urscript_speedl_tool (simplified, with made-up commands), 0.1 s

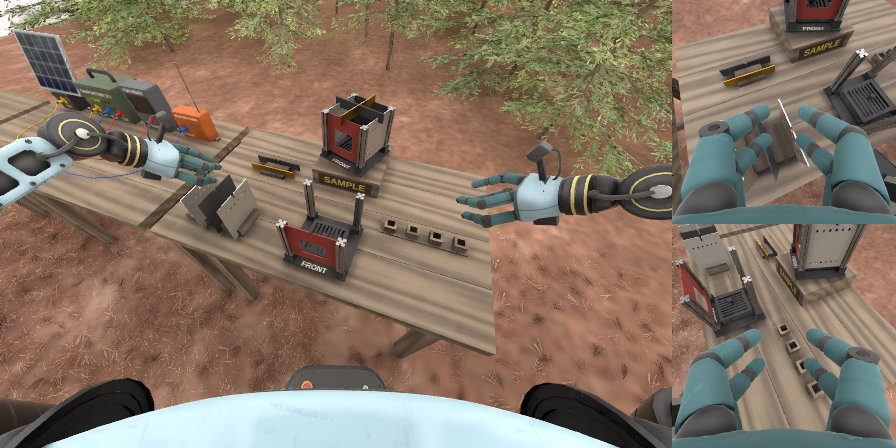R 284 339 317, -54 64 55, 71 0 70, 46, tips 19 -31 131, 19 31 131, -19 31 131, -19 -30 131. L -316 362 442, 48 71 52, 73 0 -68, 28, tips 18 22 131, 19 -22 131, -19 -22 131, -19 22 131. Base. Camera 595, 0 80 60, 100 0 0

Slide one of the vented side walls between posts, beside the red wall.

right: speedl(in_tool([0.000, 0.000, 0.000, 0.00, 0.00, 0.00]), a=5)
right: rq_move(149)
right: set_thumb([0.000, 0.000, 0.000])
right: set_index([0.000, 0.000, 0.000])
right: set_middle([0.000, 0.000, 0.000])
right: set_ring([0.000, 0.000, 0.000])
left: speedl(in_tool([-0.044, -0.183, 0.031, 0.53, 0.01, -0.48]), a=5)
left: rq_move(191)
left: set_thumb([0.000, 0.000, 0.000])
left: set_index([0.000, 0.000, 0.000])
left: set_middle([0.000, 0.000, 0.000])
left: set_ring([0.000, 0.000, 0.000])
set_base([0.000, 0.000, 0.00])
